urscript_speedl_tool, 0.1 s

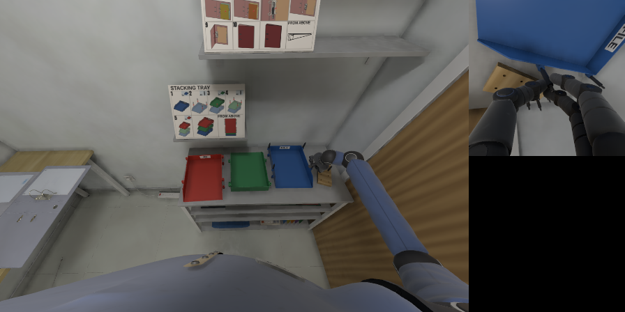R 545 862 623, 21 87 45, -33 -37 87, 0, tips 0 -11 176, 15 14 178, -15 3 175. Base. Camera 980, 0 78 63, 100 1 0

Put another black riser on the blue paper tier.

speedl(in_tool([0.004, -0.005, 0.009, 0.00, 0.00, 0.00]), a=5)
rq_move(255)
set_thumb([0.000, 0.000, 0.000])
set_index([0.000, 0.000, 0.000])
set_middle([0.000, 0.000, 0.000])
set_base([0.000, 0.000, 0.00])
